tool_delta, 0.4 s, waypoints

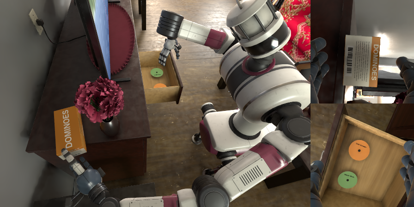R 137 743 909, 3 97 -23, -82 -11 -57, 123, tips 0 -71 145, 23 70 147, 0 70 147, -23 70 147. L -281 638 192, -73 1 69, 0 -100 1, 109, tips 0 65 145, 23 -62 147, 0 -63 147, -23 -62 147. Camera 1117, 4 81 58, 100 -5 0

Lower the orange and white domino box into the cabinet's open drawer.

R500500500500500500501t500499500i500500500m500500500r500500500 L496500511499501499491t500495500i500505500m500505500r500505500
